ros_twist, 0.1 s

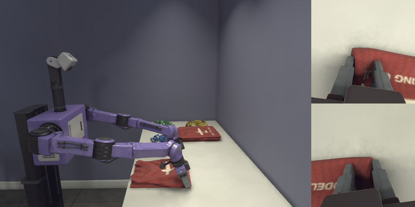R 732 -140 823, 35 7 -94, 2 -100 -7, 30. L 734 87 823, 34 -8 -94, -3 -100 7, 30. Base. Camera 602 -1098 1456, -2 98 -21, 100 1 -3

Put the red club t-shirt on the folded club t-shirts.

right_twist: {linear: {x: -0.003, y: 0.020, z: 0.002}, angular: {x: 0.00, y: 0.00, z: 0.00}}
right_gripper: {position: 0.022}
left_twist: {linear: {x: 0.001, y: -0.019, z: 0.003}, angular: {x: 0.00, y: 0.00, z: 0.00}}
left_gripper: {position: 0.022}
cmd_vel: {linear: {x: 0.000, y: 0.000}, angular: {z: 0.00}}
